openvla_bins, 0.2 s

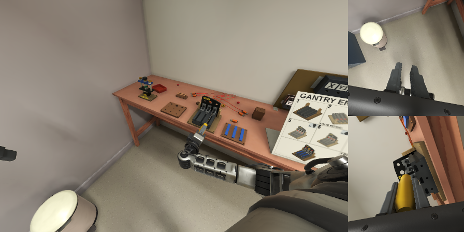R 160 73 636, 53 -54 65, -20 66 72, 25. L -370 88 245, -15 49 86, 91 -26 31, 18. Base. Camera 537, 0 -76 -64

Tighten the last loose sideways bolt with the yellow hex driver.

130 126 131 128 129 127 36 128 128 128 128 128 128 41 128 128 128
